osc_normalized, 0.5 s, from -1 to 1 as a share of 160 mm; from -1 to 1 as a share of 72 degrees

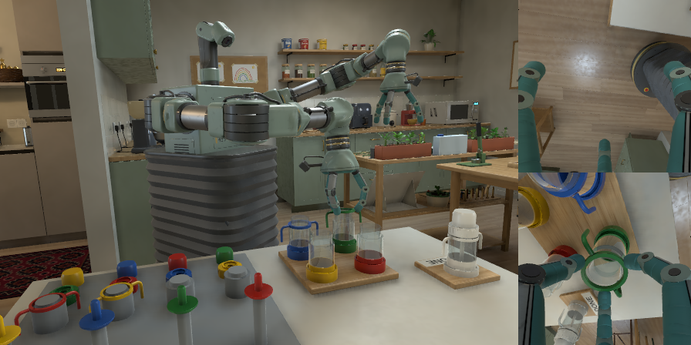R 511 -36 126, 14 -10 -99, 2 99 -10, 53, tips 0 -35 146, 30 16 146, -30 17 146. L 526 340 336, 0 0 -100, 0 -100 0, 142, tips 0 82 147, 71 -41 147, -71 -41 147. Base. Camera 858 -842 373, -60 78 -17, 80 60 -4

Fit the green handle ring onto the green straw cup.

[0.005, -0.005, -0.054, 0.075, 0.096, 0.005, 0.47, 0.000, 0.000, 0.000, 0.000, 0.000, 0.000, 0.000, 0.000, 0.000, 0.000, 0.002, 0.000, 0.000, 0.000, 0.000, -1.00, 0.000, 0.000, 0.000, 0.000, 0.000, 0.000, 0.000, 0.000, 0.000, 0.000, 0.000, 0.000]
